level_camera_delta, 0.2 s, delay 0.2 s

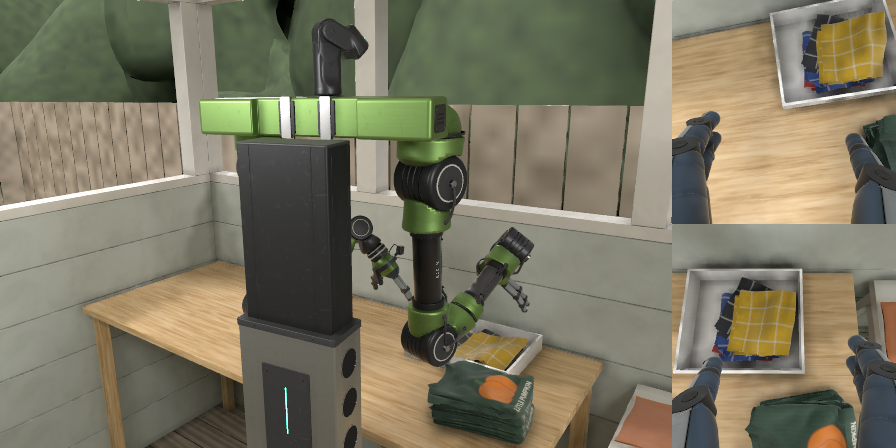R 451 617 1489, 29 88 37, 84 -4 -55, 126, tips 0 -75 146, 12 74 147, -12 74 146. L 162 617 1569, 28 88 37, 63 12 -77, 126, tips 0 75 145, 12 -74 147, -12 -74 146. Base. Camera 1659, -1 25 97, 100 2 0

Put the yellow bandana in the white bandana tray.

R500500499500500500500t500500500i500499500m500500500 L498500501500500500499t500500500i500500500m500500500 B500500500
